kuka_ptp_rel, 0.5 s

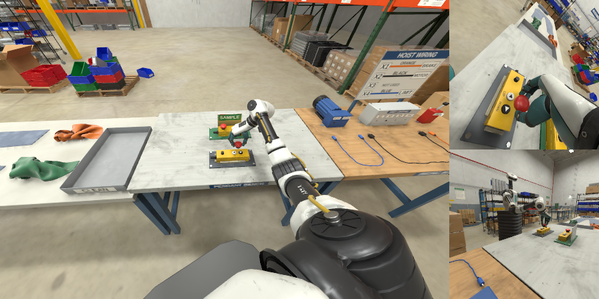R joints 38 34 72 63 -95 -60, 533 -400 100, 0 0 -100, 55 84 0, 33, tips 15 21 124, 24 69 126, 6 69 125, -10 43 56, -22 42 51. Torso joints 423. Base. Head -30 45. Camera 65 -46 648, 61 -35 -71, -50 -87 0

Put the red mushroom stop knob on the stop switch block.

PTP_REL {A1 12.83, A2 -11.77, A3 -17.05, A4 -9.98, A5 -12.81, A6 -25.85}
GRIP(18.1)
